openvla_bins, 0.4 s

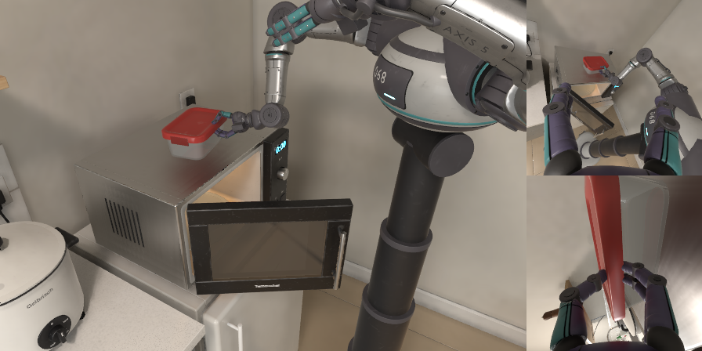R -126 -132 1058, -90 10 42, 29 86 42, 11, tips 0 -11 94, 8 11 96, -8 11 96. L 54 -199 491, -31 -16 94, 79 -59 16, 83, tips 0 50 96, 8 -49 97, -8 -49 97. Camera 1671, 1 -84 -54

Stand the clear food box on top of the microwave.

128 131 130 128 128 128 46 128 105 143 128 151 141 128 150 140 128 128 128 128 128 128 255 128 128 128 128 128 128 128 128 128
